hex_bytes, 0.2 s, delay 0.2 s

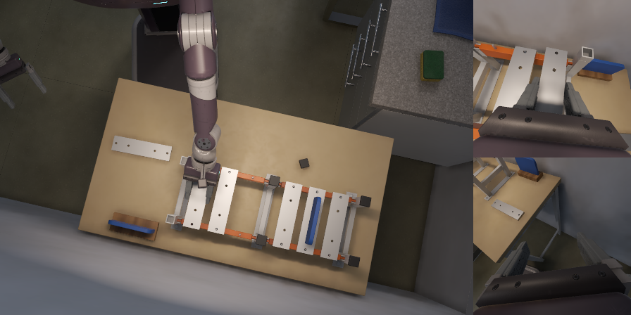R -638 1355 365, 33 70 -63, -89 0 -46, 94. L -115 1355 63, -16 72 -67, -97 0 23, 49. Base. Camera 1522, 0 99 13, 100 0 0

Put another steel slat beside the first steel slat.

8008008008008008000007C57FD82F800800800959800800800
